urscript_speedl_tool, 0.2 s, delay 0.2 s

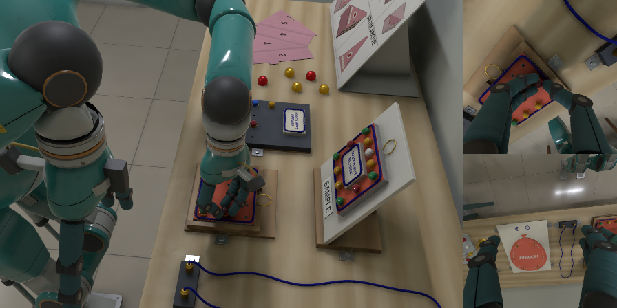R -132 480 365, 0 100 0, 15 0 99, 126, tips 0 -75 146, 12 74 147, -12 74 147. L 12 704 626, 1 100 1, -77 1 -63, 6, tips 0 13 146, 12 -9 147, -12 -11 147. Base. Camera 744, 2 68 74, 100 -3 0

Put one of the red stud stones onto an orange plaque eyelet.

speedl(in_tool([0.000, 0.000, 0.000, 0.00, 0.00, 0.00]), a=5) # right
rq_move(0) # right
set_thumb([0.000, 0.000, 0.000]) # right
set_index([0.000, 0.000, 0.000]) # right
set_middle([0.000, 0.000, 0.000]) # right
speedl(in_tool([0.000, 0.000, 0.000, 0.00, 0.00, 0.00]), a=5) # left
rq_move(249) # left
set_thumb([0.000, 0.005, 0.003]) # left
set_index([0.000, 0.000, 0.000]) # left
set_middle([0.000, 0.000, 0.000]) # left
set_base([0.000, 0.000, 0.00])
